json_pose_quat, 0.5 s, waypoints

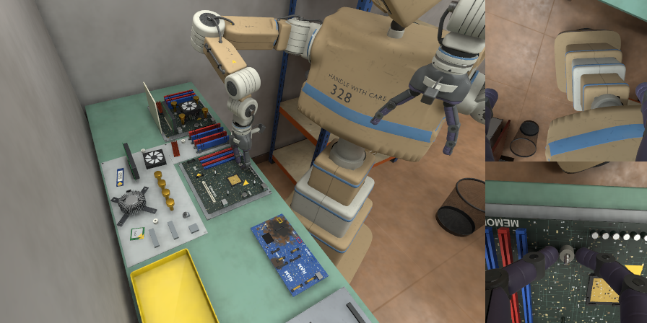R 327 -259 25, 0 0 -100, 39 92 0, 15, tips 0 -15 146, 0 17 146. L 279 153 352, 0 0 -100, 0 -100 0, 126, tips 0 75 146, 0 -74 147. Base. Camera 867 159 719, -56 -43 -71, -63 78 3
{"right": {"position": [0.327, -0.259, 0.025], "rotation": [0.002, -0.197, -0.980, -0.001], "gripper": 0.015, "thumb": [0.000, -0.015, 0.146], "index": [0.000, 0.017, 0.146]}, "left": {"position": [0.279, 0.153, 0.352], "rotation": [0.001, -1.000, 0.000, 0.001], "gripper": 0.126, "thumb": [0.000, 0.075, 0.146], "index": [0.000, -0.074, 0.147]}, "base": [0.000, 0.000, 0.000]}

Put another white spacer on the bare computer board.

{"right": {"position": [0.329, -0.277, 0.063], "rotation": [-0.002, -0.201, -0.980, 0.001], "gripper": 0.023, "thumb": [0.000, -0.020, 0.146], "index": [0.000, 0.020, 0.147]}, "left": {"position": [0.279, 0.154, 0.352], "rotation": [0.000, -1.000, 0.000, 0.000]}}
